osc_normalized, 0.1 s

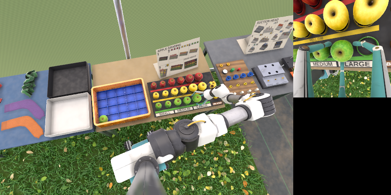R 269 -624 51, 25 19 -95, -75 -58 -31, 84, tips 0 -48 199, 42 24 200, -42 24 200. Base. Camera 24 -35 1254, 33 -13 -93, -39 -92 -1

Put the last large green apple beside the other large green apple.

[0.000, -0.004, 0.003, 0.000, 0.000, 0.000, 0.04, 0.000, 0.000, 0.000, 0.000, 0.000, 0.000, 0.000, 0.000, 0.000, 0.000, 0.000, 0.000]
